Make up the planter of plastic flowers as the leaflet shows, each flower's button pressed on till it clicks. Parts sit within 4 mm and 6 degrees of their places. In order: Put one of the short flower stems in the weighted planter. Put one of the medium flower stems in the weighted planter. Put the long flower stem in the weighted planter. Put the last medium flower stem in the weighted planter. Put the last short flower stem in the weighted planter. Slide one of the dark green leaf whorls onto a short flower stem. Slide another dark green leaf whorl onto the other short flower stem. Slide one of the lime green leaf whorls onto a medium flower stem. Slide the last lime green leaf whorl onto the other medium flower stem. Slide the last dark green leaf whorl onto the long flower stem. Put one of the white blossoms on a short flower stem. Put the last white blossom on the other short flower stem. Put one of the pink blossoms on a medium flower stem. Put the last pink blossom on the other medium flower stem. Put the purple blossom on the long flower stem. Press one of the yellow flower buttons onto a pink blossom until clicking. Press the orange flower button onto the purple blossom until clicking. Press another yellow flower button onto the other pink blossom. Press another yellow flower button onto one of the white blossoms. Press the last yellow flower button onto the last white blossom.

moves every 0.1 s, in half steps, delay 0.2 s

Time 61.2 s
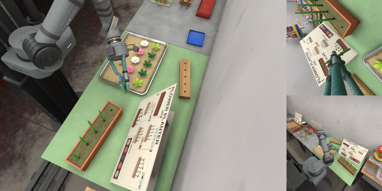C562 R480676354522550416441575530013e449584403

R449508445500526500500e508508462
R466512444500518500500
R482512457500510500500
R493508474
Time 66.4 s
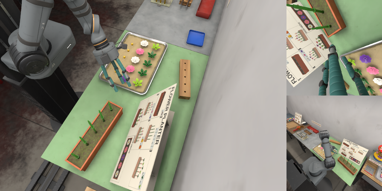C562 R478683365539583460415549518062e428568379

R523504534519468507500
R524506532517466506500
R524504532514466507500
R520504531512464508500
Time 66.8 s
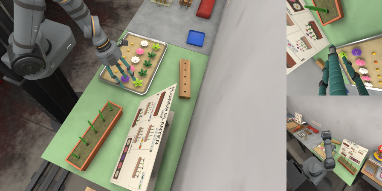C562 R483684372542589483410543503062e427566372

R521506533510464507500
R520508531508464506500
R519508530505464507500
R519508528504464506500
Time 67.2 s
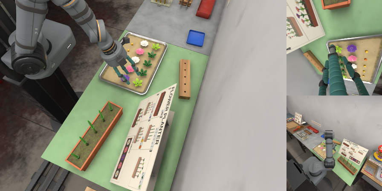C562 R487685378539592499409538484062e430566370

R519510528501464507500
R517510524499464506500
R516510526497464505500
R515510523497464505500
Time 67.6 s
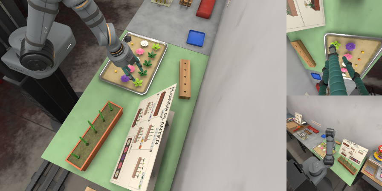C562 R491687385532594512415534460062e439566371

R516510522496464507500
R516510522495464506500
R514512521493464505500
R512510520491464504500
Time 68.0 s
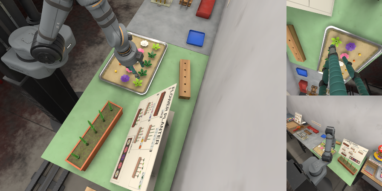C562 R494690391522596519430529435062e451568376

R512510520491464504500
R515512519491464504500
R513514518489464503500
R513512518487464503500
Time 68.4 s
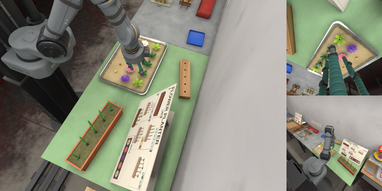C562 R497692395513598518449522416062e457571381

R513512518487464503500
R513514518487466504500
R511514517487466504500
R512512515487468504500
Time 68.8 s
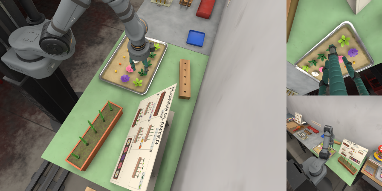C562 R500695398507599513471514405062e461573386

R511514514487472503500
R508524511490478502500
R504530509493484501500
R504520505496490500500
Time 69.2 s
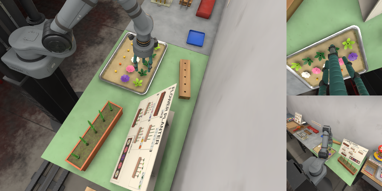C562 R502698402501600504494504400062e466577393

hold
R498500499
hold
R500502500
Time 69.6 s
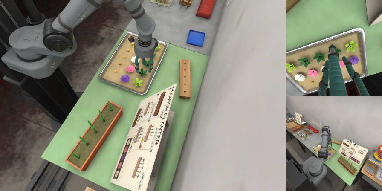C562 R503702403500600500503500400062e469580396

R502510501
R500516500
R500512500
R500506500
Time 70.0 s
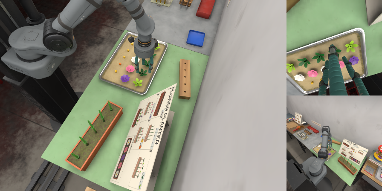C562 R503703403500600500502500400062e470581397

hold
hold
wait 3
R500508500
R500516500
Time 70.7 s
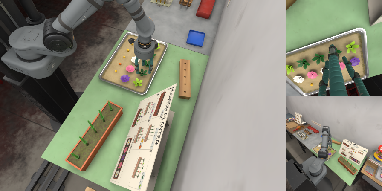C562 R503704403500600500502500400062e470582397

R501526498
R499532497
R500526500
R500516500
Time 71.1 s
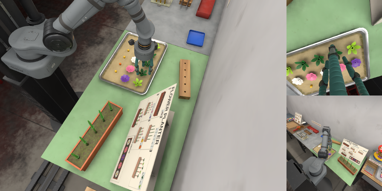C562 R503708403500600500502500400062e472584397

hold
hold
R500500500
R500500500500500500476
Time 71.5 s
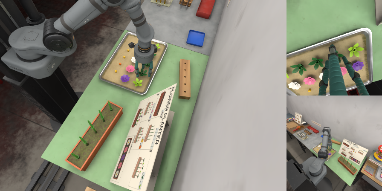C562 R503712403500600500502500400062e474587397

hold
hold
hold
hold
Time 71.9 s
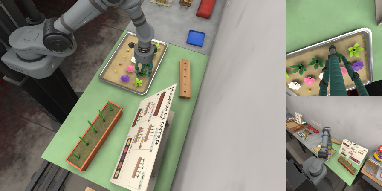C562 R503712403500600500502500400051e474587397

hold
hold
R500500500500500500491
hold
hold
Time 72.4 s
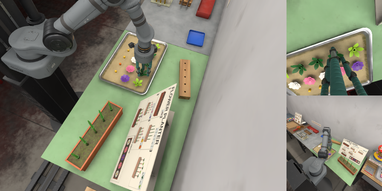C562 R503712403500600500502500400044e474587397

hold
hold
R500488500
R496472494
R487450478499498502500
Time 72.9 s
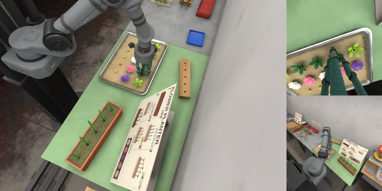C562 R503711403500600500502500400044e473586397

R478438460499496502500
R468438439500494500500
R460446424500494500500
R457452417499494502500
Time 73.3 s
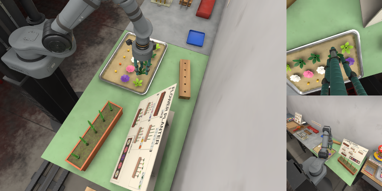C562 R499699394501600500505500400044e465576390

R456456415498494504500
R456458415499492502500
R456458415499492502500
R454456414499494502500
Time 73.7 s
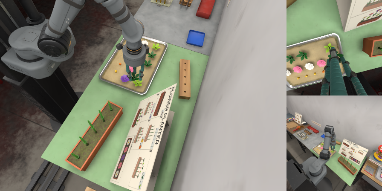C562 R489689376501600500511500401044e453568377

R456456415499494502500
R456456415499492502500
R455458416499492502500
R457458417499494502500
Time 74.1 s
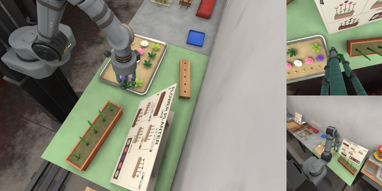C562 R481680360501600500515500401044e442563369

R459460421499494502500
R466468431499494502500
R473476443499496502500
R482488464499498502500
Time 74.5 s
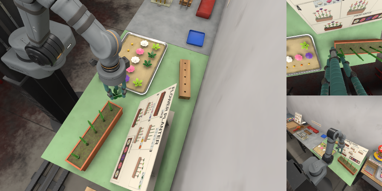C562 R471670341501600501521500402044e427560359

R490496479
R496500491
hold
R499502497
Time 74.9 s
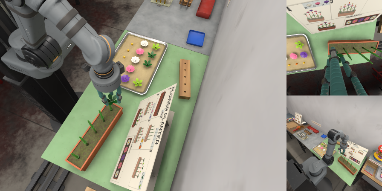C562 R468668336500600500522500402044e425560357

hold
R500500500
hold
hold
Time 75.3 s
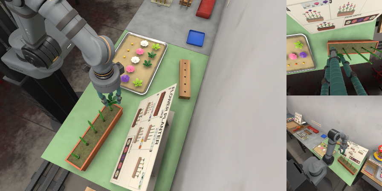C562 R468669336500600500522500402044e425560356

hold
R490504506
R481510511
R480516512
R484522510
R492530507
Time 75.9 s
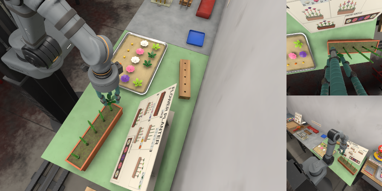C562 R465670337500600500522500402044e424559357

R498536504
R500546500
R501554498
R500558500
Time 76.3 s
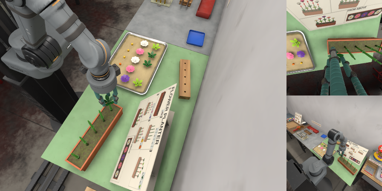C562 R464677338500600500522500402044e428561355

R500556500
R500542500
R500524500
R497510501
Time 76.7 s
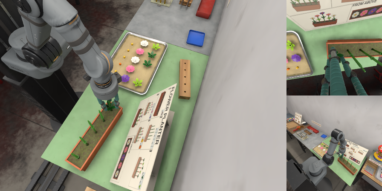C562 R464690338500600500522500402044e437565351

hold
R500502500
hold
hold
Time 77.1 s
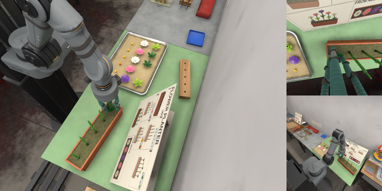C562 R463692338500600500522500402044e438566351

R500502500500500500516
hold
hold
hold
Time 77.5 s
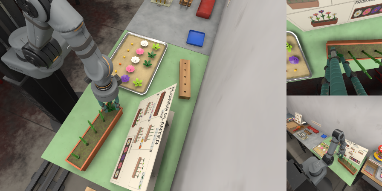C562 R464692338500600500522500402045e438566351

hold
hold
hold
hold
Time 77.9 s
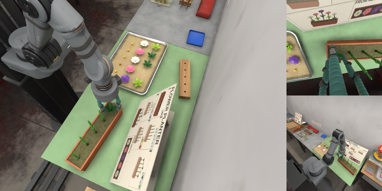C562 R464692338500600500522500402060e438566350

R500484500
R500464500
R501438503
R503420508500498500503
R511426522
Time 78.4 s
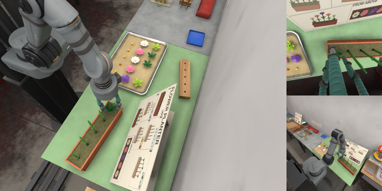C562 R464684338500600500522500402060e432562353

R522448540501498503500
R538480562501496503500
R547508580
R550526591500496500500
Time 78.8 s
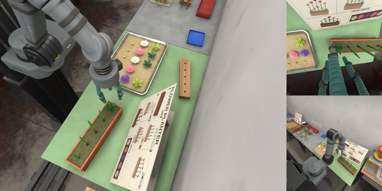C562 R468673346500600500524500403063e427559361

R551534593500494500500
R553536594501494498500
R552536592501494498500
R552536592
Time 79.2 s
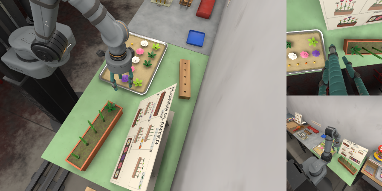C562 R480679366500600500527500404063e440562371

R552534592501496498500
R551534593501494498500
R551536593501494498500
R552536592501494498500
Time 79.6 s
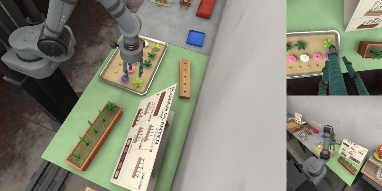C562 R489686384499600500530500405063e450566380

R552536592
R552536592501496498500
R549536588503494499500
R545536575
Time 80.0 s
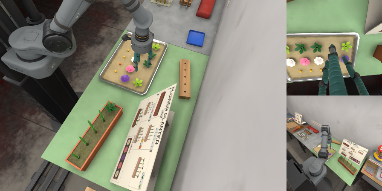C562 R502695407499600499534500406063e465577398

R536534557502498496500
R521528533502498496500
R510520516
R504510505
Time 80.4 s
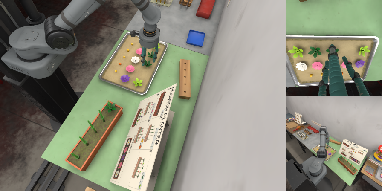C562 R509703420499600500536500407063e472585408

hold
hold
hold
hold
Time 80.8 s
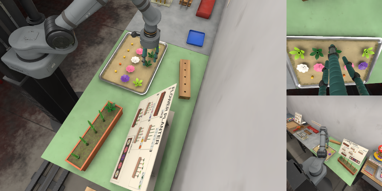C562 R510704420500600500536500407063e472586408

R500502500
hold
R500500500
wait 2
R500508500
R500518500
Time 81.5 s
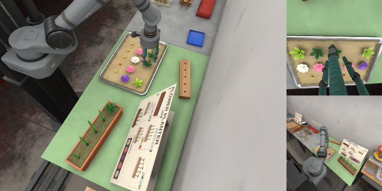C562 R510704420500600501536501407063e472586408

R500528500
R500532500
R500526500
R500516500
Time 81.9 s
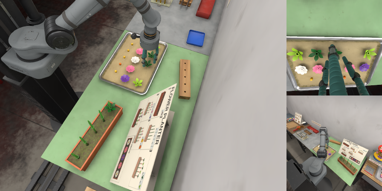C562 R510709420500600500536501407063e475590409

hold
hold
hold
R500500500500498500476
